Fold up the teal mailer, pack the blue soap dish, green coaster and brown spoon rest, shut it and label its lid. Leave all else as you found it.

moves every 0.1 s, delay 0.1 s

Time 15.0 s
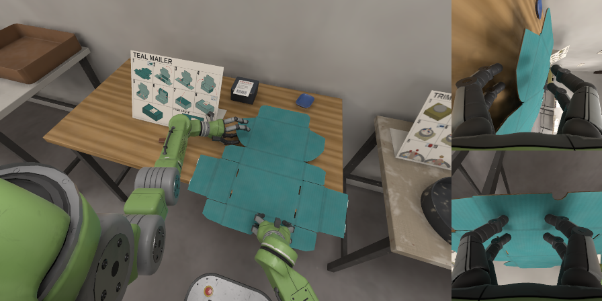C553 R538685314518582555405500531059t518462646i518538646m482538646r482462647e561640211 L516670406591536522539408492080t518548647i518452647m482452647r482547647e458623319

hold
L500499499
hold
R500497500t500497500i500504500m500503500r500497500
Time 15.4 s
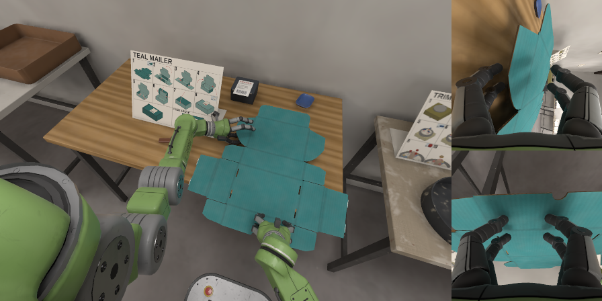C553 R538685314518582555405500531059t518462646i518538647m482538646r482462647e561640211 L519670406591536522539408492080t518548647i518452647m482452647r482547647e458623319

R502484502499500500500t500492500i500510500m500508501r500492500 L502495497
R504471506498500501500i500511500 L503490496
R510473517497500501500i500510499m500505500 L502492496
R516483528497500501500i500502500 Li500501500
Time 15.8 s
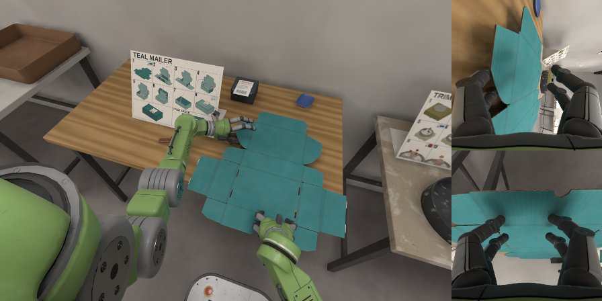C553 R539678316517583553405499531075t518455647i518547647m482545647r482456647e557640214 L520667405591536523539408492081t518548647i518451647m482452647r482547647e458624317

R519492534497500500500i500498500 L500499499
R520496535497500500500
R520497535497500501500 Li500502500
R519499532498500501500
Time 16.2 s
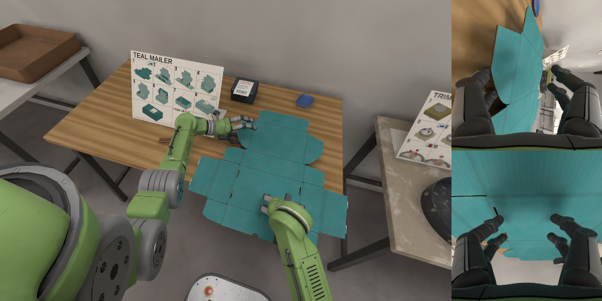C553 R547675330516586549405500531076t518455646i518546647m482546647r482455647e550642229 L520667405591536522539408492081t518548647i518451647m482452647r482547647e459624317

R511504517
R502510501
R499512497
R500511501
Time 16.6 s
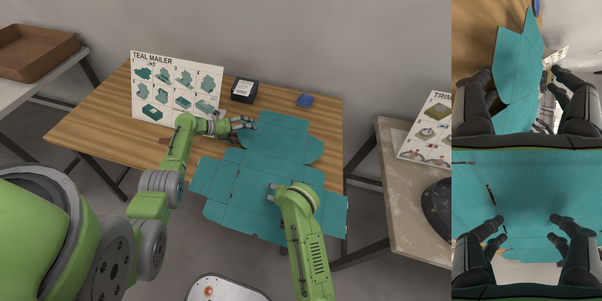C553 R550678336515587548405500531076t518455646i518546647m482546646r482455647e549642232 L520667405591536522539408492080t518548647i518452647m482452647r482547647e458624316

R502511505
R502511505 L501497499502502500500
R503510503 L502483494510509502500i500501500
L503467487518517504500m500503500
